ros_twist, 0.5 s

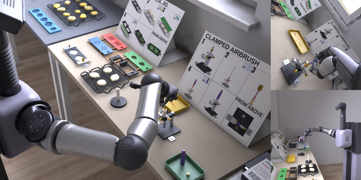R 519 -224 145, 11 4 -99, 99 13 12, 0, tips 14 31 91, 16 44 92, 5 37 58, -8 35 51. Base. Camera -240 -892 972, 53 59 -61, 74 -68 -1

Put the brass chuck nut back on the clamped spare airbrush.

twist: {linear: {x: 0.000, y: 0.001, z: 0.000}, angular: {x: 0.00, y: 0.00, z: 0.00}}
gripper: {position: 0.006}
thumb: {thumb_x: 0.000, thumb_y: -0.007, thumb_z: 0.000}
index: {index_x: -0.002, index_y: 0.017, index_z: 0.000}
middle: {middle_x: 0.000, middle_y: -0.001, middle_z: 0.005}
ring: {ring_x: 0.000, ring_y: -0.002, ring_z: 0.005}
cmd_vel: {linear: {x: 0.000, y: 0.000}, angular: {z: 0.000}}
